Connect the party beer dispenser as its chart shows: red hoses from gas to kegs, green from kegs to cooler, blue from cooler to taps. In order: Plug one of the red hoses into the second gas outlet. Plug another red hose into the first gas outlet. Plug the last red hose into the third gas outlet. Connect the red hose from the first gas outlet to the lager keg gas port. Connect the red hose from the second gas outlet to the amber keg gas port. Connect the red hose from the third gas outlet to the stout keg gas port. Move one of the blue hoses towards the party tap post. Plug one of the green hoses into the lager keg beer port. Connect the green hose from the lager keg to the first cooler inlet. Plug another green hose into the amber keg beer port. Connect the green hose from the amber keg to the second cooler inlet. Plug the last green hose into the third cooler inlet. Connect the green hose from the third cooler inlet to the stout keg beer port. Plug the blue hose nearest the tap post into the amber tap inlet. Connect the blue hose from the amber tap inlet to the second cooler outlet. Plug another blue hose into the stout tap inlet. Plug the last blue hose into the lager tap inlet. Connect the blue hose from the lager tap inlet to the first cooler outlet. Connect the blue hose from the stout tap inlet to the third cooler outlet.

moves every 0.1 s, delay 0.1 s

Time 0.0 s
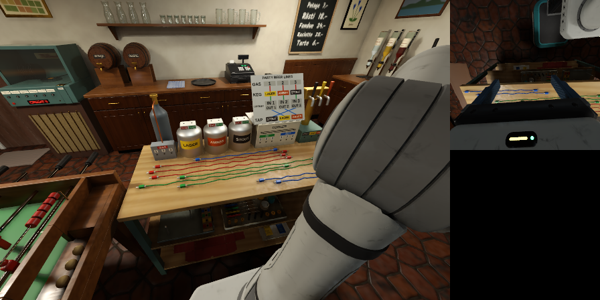C536 R606579336500600500403500476110e536519276

hold
B500500498
B500500491
B500500480
B500500467
B500500455
R501500500 B500500443
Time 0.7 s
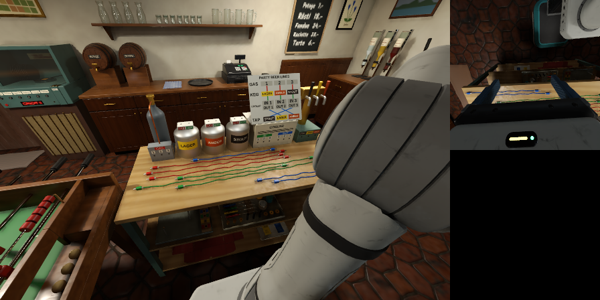C536 R606579336500600500403500476110e536519275

R501500499 B500500432
B500500421
B500500411
B501500401
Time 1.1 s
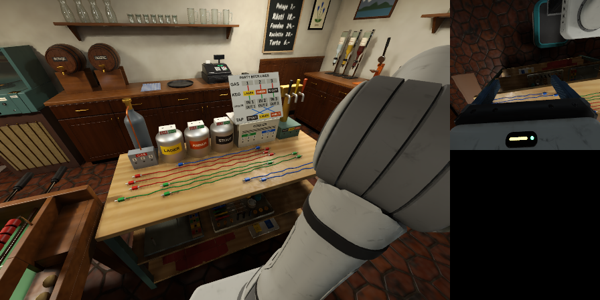C536 R606579336500600500403500476110e536519276

R501500500 B501501392
R501500499500501500500 B500501385
B501500381
B500501379
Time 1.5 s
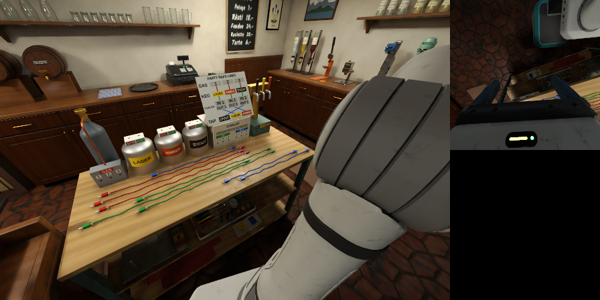C536 R606579336500600500403500477110e537519276

B498503378
B501500378
R502501502 B502499381
B500504390
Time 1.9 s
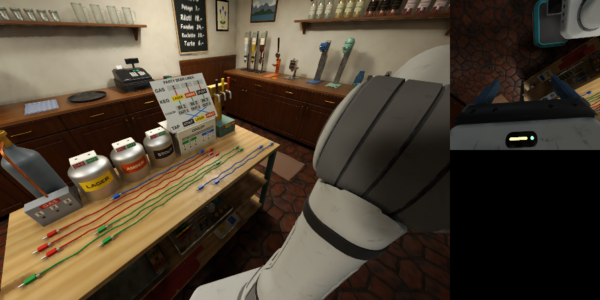C536 R606579335499600500403499477110e536519275

B500503396
B502499403
R503504506 B500503410
B500503417
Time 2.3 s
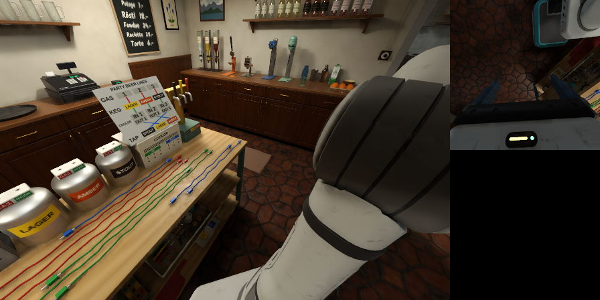C537 R606580335499600499403499476110e535519274

B502500427
B500503435
R498499498 B499504446
B500501460
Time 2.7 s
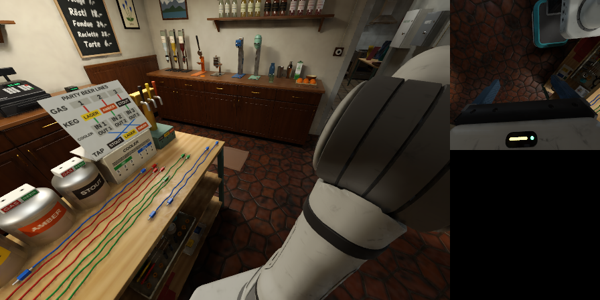C536 R606579336500600500403499477110e536519276

B500502470
R499500500500499500500 B501503483
B509502490
R500501503 B521502493
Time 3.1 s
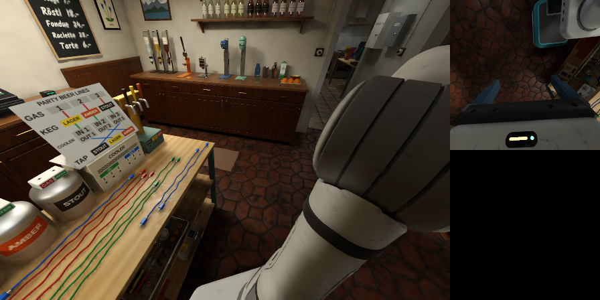C536 R606579336500600500403500476110e535519277

B533502493
B541501492
B545501491
B545500491
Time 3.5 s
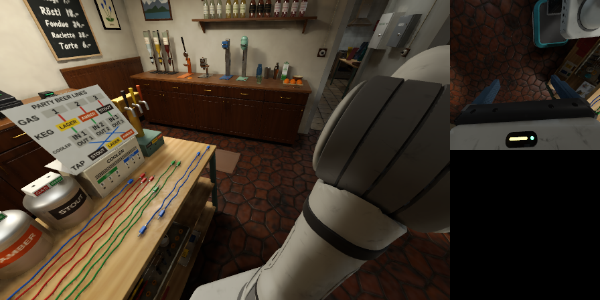C536 R606579336500600500403500476110e535519278

B541500491
B532500492
B520500492
B509500493
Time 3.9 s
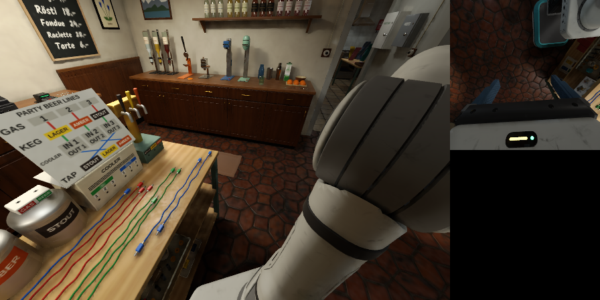C536 R606579336500600499403500476110e536519275

B504500499
B505500509
B506500523
R499500502 B508500540
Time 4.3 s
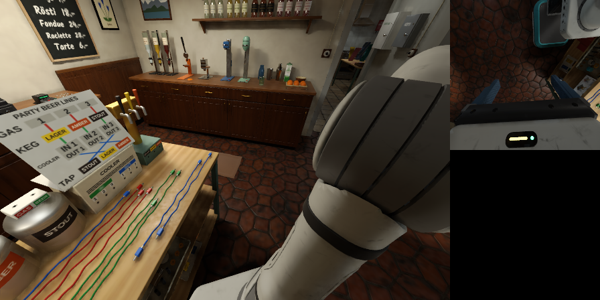C536 R606579336500600500403500476110e535519276

B510500555
R499500501 B512501567
B513500577
R501500499 B515501588
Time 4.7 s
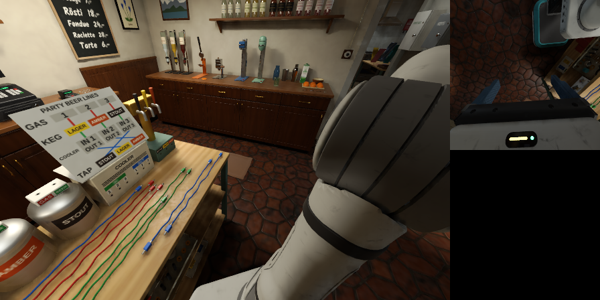C536 R606579336500600500403500476110e535519276

B518502595
B518500600
B518501606
R500500500 B520503609
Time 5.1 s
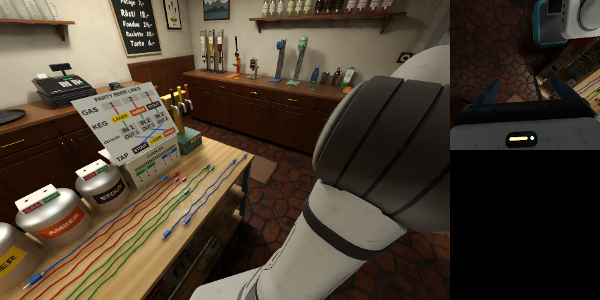C536 R605579336499600500403499476110e533519277

B518500611
B517501612
B520505605
R491499505500499499500 B518503598
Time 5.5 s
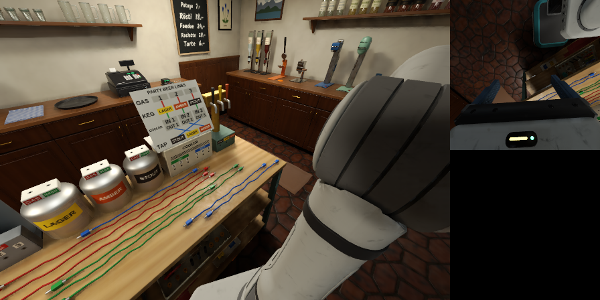C536 R605580337499600500403499476110e533519277

R503500498 B515500593
R506501496 B517505583
B516504575
B512501568
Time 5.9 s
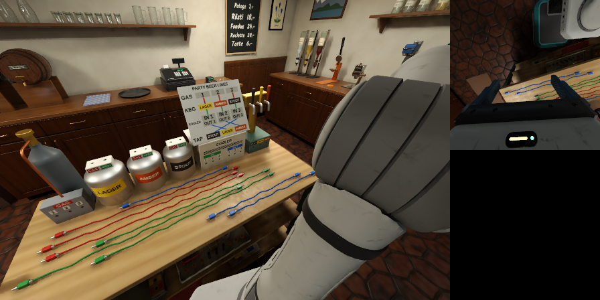C537 R606579336500600500403500475110e537519275

R507501496 B511505559
B509505550
B505503542
B504505531
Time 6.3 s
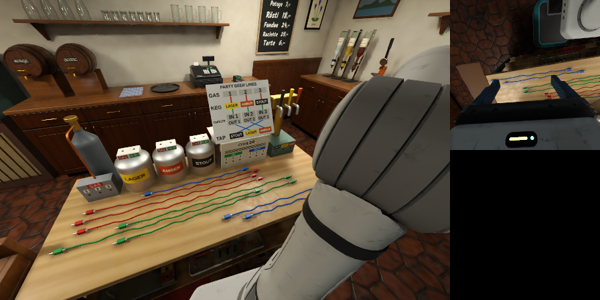C536 R606579336500600500403500475110e535519275

R498499501500501500500 B502506519
hold
R503501498
hold
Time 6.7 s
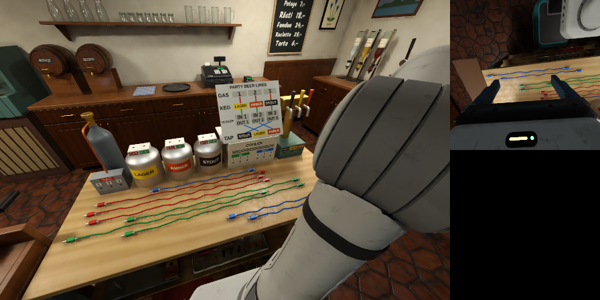C536 R606579336500600500403500476110e535519276

hold
hold
hold
hold
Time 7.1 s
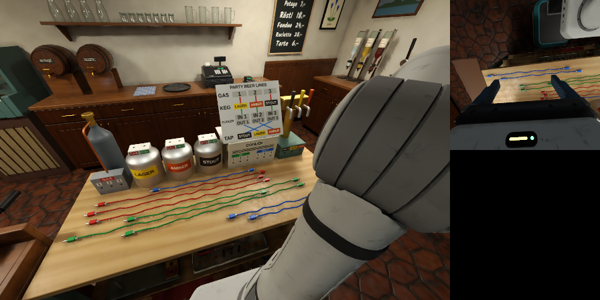C536 R606579336500600500403500476110e535519275

hold
R500501500 B500500500
R500505500e500505500
R500513500e500514500
R500521500e500521500
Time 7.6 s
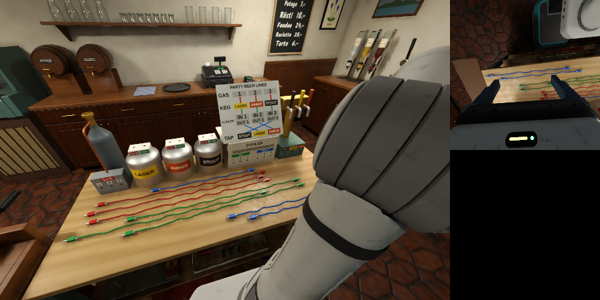C536 R606580336500600500403500476110e536520275

R500526500e500522500
R500525500e500521500
R500522500e500521500
R500521500e500521500
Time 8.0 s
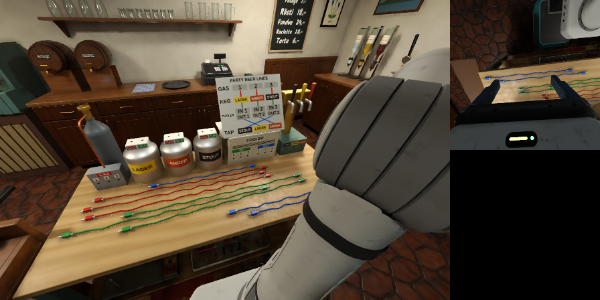C536 R606581336500600500403500476110e536520275

R500517500e500521500
R500510500e500517500
hold
hold
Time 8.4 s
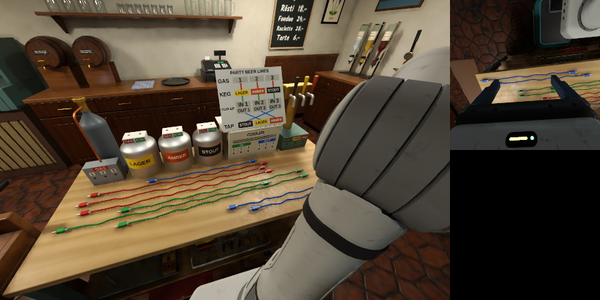C536 R606579336500600500403500476110e536519275

hold
hold
R499501500500500500460
R495503502500500500460
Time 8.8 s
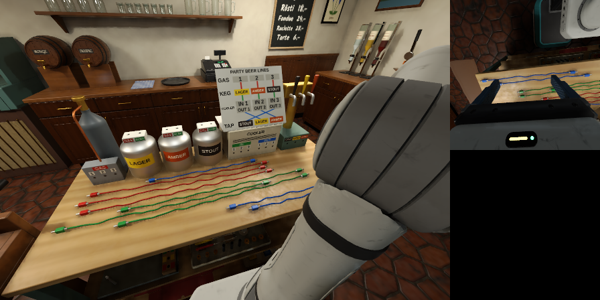C536 R606579336500600500403500476110e535519275

R488506506500500500460
R472508514500500500460
R456509522500500500460
R444509526500500500460
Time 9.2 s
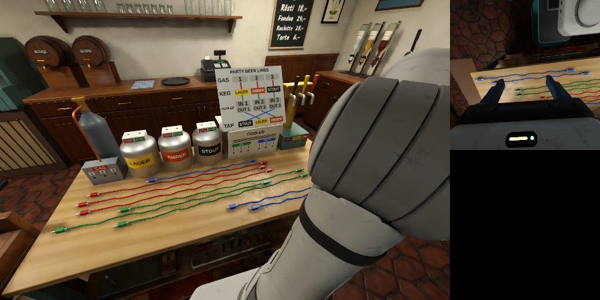C536 R597582340500600500403500476084e533519274

R441510528500500500460
R439510529501500501460
R439510530501500501465
R439510530
